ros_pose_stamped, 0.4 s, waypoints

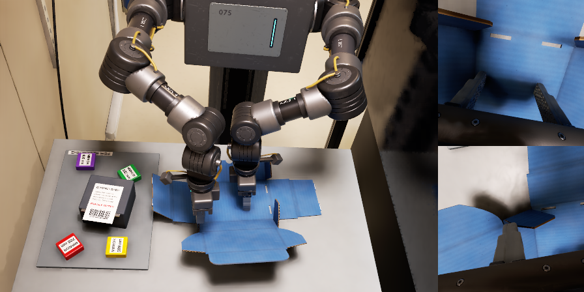R 616 -84 81, 15 2 -99, -97 -18 -16, 0. L 486 36 16, -1 9 -100, 100 8 0, 75. Base. Camera 1313 -53 1191, -65 0 -76, -6 100 5
right_pose: {position: {x: 0.6165, y: -0.0841, z: 0.0808}, orientation: {x: -0.765, y: 0.639, z: -0.051, w: 0.058}}
right_gripper: {position: 0.0000}
left_pose: {position: {x: 0.4856, y: 0.0363, z: 0.0155}, orientation: {x: -0.679, y: -0.733, z: -0.030, w: 0.033}}
left_gripper: {position: 0.0752}
base: {forward: 0.0000, left: 0.0000, turn_left: 0.000}

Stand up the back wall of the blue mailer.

right_pose: {position: {x: 0.5761, y: -0.0913, z: 0.0805}, orientation: {x: -0.752, y: 0.629, z: -0.125, w: 0.154}}
right_gripper: {position: 0.0003}
left_pose: {position: {x: 0.4867, y: 0.0378, z: 0.0086}, orientation: {x: -0.680, y: -0.732, z: -0.032, w: 0.037}}
left_gripper: {position: 0.0755}
base: {forward: -0.0009, left: 0.0000, turn_left: -0.001}
